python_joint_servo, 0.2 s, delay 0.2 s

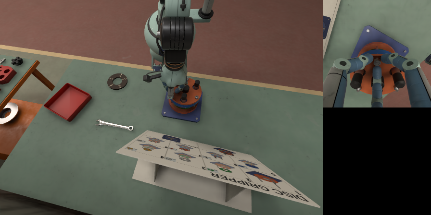R joints 2 19 100 0 52 -169, 470 -13 123, -1 0 -100, -97 23 1, 18, tips 0 -17 147, 15 8 147, -15 9 146. Torso joints 224. Base. Camera 806 -47 614, -48 -2 -88, 1 100 -2
arm.servo_j([0.028, 0.326, 1.739, 0.008, 0.911, -2.945])
arm.gripper.move(0.018)
arm.move_thumb(0.000, -0.017, 0.147)
arm.move_index(0.015, 0.008, 0.147)
arm.move_middle(-0.015, 0.009, 0.146)
torso.move(0.224)
base.move(0.000, 0.000, 0.000)

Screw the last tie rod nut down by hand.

arm.servo_j([0.028, 0.326, 1.741, 0.008, 0.907, -2.945])
arm.gripper.move(0.008)
arm.move_thumb(0.000, -0.011, 0.146)
arm.move_index(0.011, 0.006, 0.147)
arm.move_middle(-0.012, 0.007, 0.146)
